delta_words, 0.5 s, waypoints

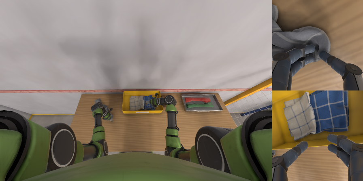R 130 805 342, -25 94 21, 96 28 -9, 39, tips 0 -29 146, 12 28 147, -12 28 147. L -280 963 250, -3 100 2, 82 3 -56, 8, tips 0 12 143, 12 -14 144, -12 -13 144. Base. Head 0 58. Camera 978, 0 85 53, 100 0 0

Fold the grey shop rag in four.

R right 0t500500500i500500500m500499500 L right 1 down 1 open 14t500506502i500496502m500495502 B500500500
